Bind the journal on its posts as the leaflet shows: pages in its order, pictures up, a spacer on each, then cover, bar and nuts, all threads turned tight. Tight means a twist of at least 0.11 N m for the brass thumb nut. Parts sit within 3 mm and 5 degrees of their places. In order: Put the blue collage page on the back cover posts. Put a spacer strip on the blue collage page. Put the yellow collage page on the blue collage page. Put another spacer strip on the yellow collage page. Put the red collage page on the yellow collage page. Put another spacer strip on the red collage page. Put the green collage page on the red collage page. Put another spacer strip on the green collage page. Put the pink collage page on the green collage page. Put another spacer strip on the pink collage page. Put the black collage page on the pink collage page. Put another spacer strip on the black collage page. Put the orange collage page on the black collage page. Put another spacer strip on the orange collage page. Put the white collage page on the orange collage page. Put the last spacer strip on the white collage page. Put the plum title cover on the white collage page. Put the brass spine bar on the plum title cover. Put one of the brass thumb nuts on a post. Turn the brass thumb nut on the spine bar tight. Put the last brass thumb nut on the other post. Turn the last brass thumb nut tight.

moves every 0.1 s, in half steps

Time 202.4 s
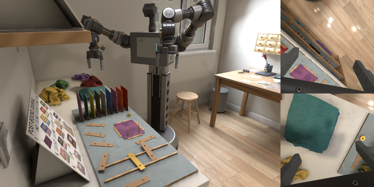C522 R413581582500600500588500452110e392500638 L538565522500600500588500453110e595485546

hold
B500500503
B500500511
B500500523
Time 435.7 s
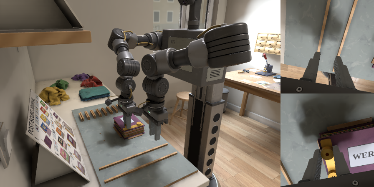C522 R480621444500600500453500588023e469522497 L511609403500600500453500588029e553516366

R500508500
hold
hold
hold
R500500500500544500500
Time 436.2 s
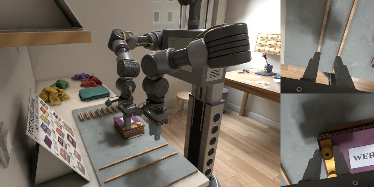C522 R480622444500600500453500588023e469523497 L511609403500600500453500588029e553516366

R500500500500590500500
R499502502500614500500
R499502502500614500500
R501502503500616500500e495514504
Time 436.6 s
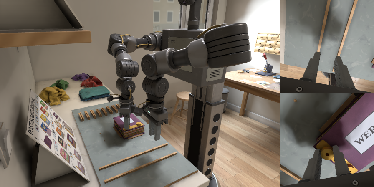C522 R480622444500600500520500598023e467529498 L511609403500600500453500588029e553516366

R501502503500616500500
R502502501500614500500e500502500
R502502501500616500500e502502501
R502502501500616500500e501494498
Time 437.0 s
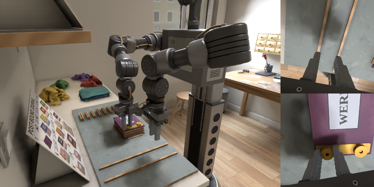C522 R480622444500600500585500552023e467530498 L511609403500600500453500588029e553516366

R502502501500616500500e501498498 Le500500500
R502502501500616500500e500502500 Le500498500
R502502501500614500500e500500500
R502502501500616500500
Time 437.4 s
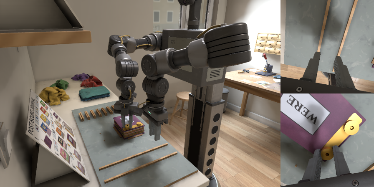C522 R480622444500600500596500473023e467530498 L511609403500600500453500588029e553516366

R502502501500608500500e496518503
R502502501500570500500
hold
hold
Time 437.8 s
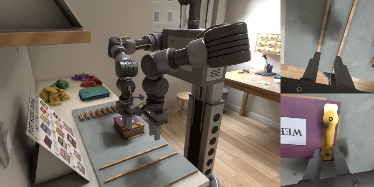C522 R480622444500600500571500430023e467532499 L511609403500600500453500588029e552516366

hold
R500500500500500500500
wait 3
R500500500500500500510
R500500500500500500508
hold
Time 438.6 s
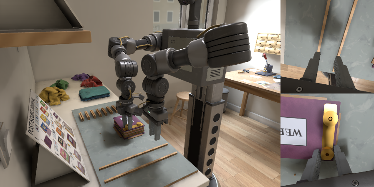C522 R480622444500600500571500429027e467532499 L511609403500600500453500588029e552516366

hold
R500500500500496500500
R502500501500462500500
R502500501500420500500
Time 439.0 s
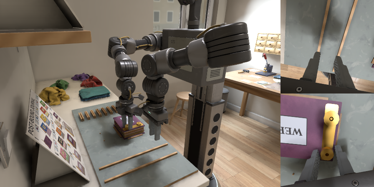C522 R480623444500600500577500436031e467532499 L511609403500600500453500588029e552516366

R500500500500394500500
R500500500500386500500e508468493
R500500500500384500500
R500498500500384500500
